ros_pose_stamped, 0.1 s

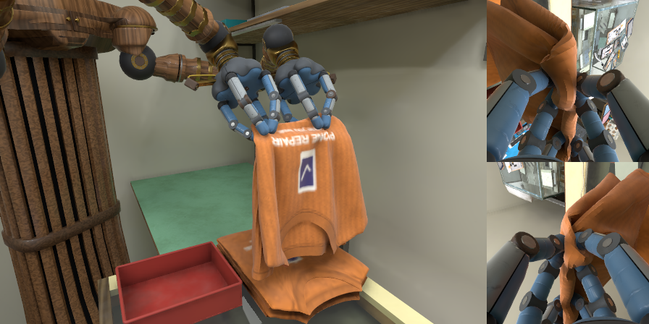R 701 -10 1265, 63 -35 -69, -3 88 -48, 10, tips 0 -12 179, 15 1 181, -1 17 181, -11 -3 179. L 778 99 1263, 55 -48 -69, 84 28 47, 10, tips 0 13 179, 17 -3 180, 2 -16 180, -12 2 179. Base. Camera 970 -569 1377, -48 83 -28, 87 49 -3
right_pose: {position: {x: 0.7010, y: -0.0100, z: 1.2651}, orientation: {x: -0.096, y: 0.913, z: -0.228, w: 0.324}}
right_gripper: {position: 0.0100}
right_thumb: {thumb_x: 0.0000, thumb_y: -0.0122, thumb_z: 0.1790}
right_index: {index_x: 0.0154, index_y: 0.0014, index_z: 0.1806}
right_middle: {middle_x: -0.0010, middle_y: 0.0174, middle_z: 0.1813}
right_ring: {ring_x: -0.0111, ring_y: -0.0032, ring_z: 0.1788}
left_pose: {position: {x: 0.7784, y: 0.0991, z: 1.2634}, orientation: {x: 0.601, y: 0.695, z: -0.001, w: 0.394}}
left_gripper: {position: 0.0096}
left_thumb: {thumb_x: 0.0000, thumb_y: 0.0130, thumb_z: 0.1794}
left_index: {index_x: 0.0171, index_y: -0.0025, index_z: 0.1802}
left_middle: {middle_x: 0.0017, middle_y: -0.0161, middle_z: 0.1799}
left_ring: {ring_x: -0.0122, ring_y: 0.0016, ring_z: 0.1794}
base: {forward: 0.0000, left: 0.0000, turn_left: 0.000}

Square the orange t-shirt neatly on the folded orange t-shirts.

right_pose: {position: {x: 0.7024, y: -0.0106, z: 1.2660}, orientation: {x: -0.095, y: 0.913, z: -0.228, w: 0.324}}
right_gripper: {position: 0.0000}
right_thumb: {thumb_x: 0.0000, thumb_y: 0.0039, thumb_z: 0.1687}
right_index: {index_x: -0.0115, index_y: -0.0003, index_z: 0.1630}
right_middle: {middle_x: -0.0002, middle_y: -0.0110, middle_z: 0.1635}
right_ring: {ring_x: 0.0118, ring_y: 0.0000, ring_z: 0.1636}
left_pose: {position: {x: 0.7791, y: 0.0987, z: 1.2649}, orientation: {x: 0.601, y: 0.695, z: 0.000, w: 0.395}}
left_gripper: {position: 0.0000}
left_thumb: {thumb_x: 0.0000, thumb_y: -0.0044, thumb_z: 0.1690}
left_index: {index_x: -0.0095, index_y: 0.0002, index_z: 0.1638}
left_middle: {middle_x: -0.0004, middle_y: 0.0093, middle_z: 0.1638}
left_ring: {ring_x: 0.0115, ring_y: 0.0004, ring_z: 0.1635}
base: {forward: 0.0000, left: 0.0001, turn_left: 0.000}
